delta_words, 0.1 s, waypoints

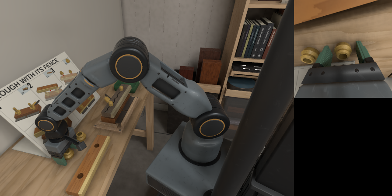R -325 567 422, 0 100 0, -25 0 -97, 68. Base. Camera 580, -1 59 81, 100 2 0

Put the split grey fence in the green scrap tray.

R left 1 down 1 tipaway 0 open 8 B501500500
